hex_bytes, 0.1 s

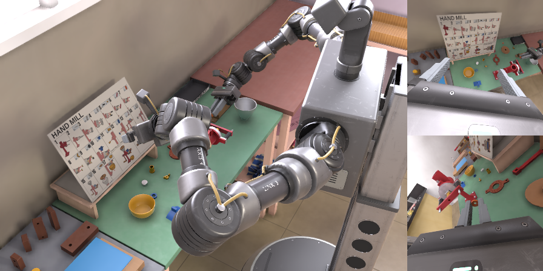R 39 1091 1400, -52 35 -78, -64 45 63, 15. L -150 791 937, -40 66 64, 85 0 53, 110. Base. Camera 1908, 0 65 76, 100 0 0

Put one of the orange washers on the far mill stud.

8087AF81288088A7A9F09800800800800800800000800800800
